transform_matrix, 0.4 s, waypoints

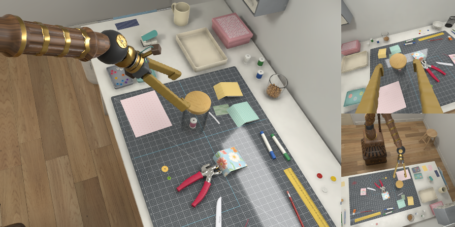R 1008 263 267, 67 -10 -74, -15 -99 0, 119. Camera 685 -383 1167, 24 52 -82, 94 -35 5
matrix: 0.728 -0.150 0.669 1.008 -0.109 -0.989 -0.104 0.263 0.677 0.003 -0.736 0.267; gripper: 0.119

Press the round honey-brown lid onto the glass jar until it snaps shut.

matrix: 0.732 -0.152 0.664 1.003 -0.110 -0.988 -0.105 0.264 0.673 0.004 -0.740 0.270
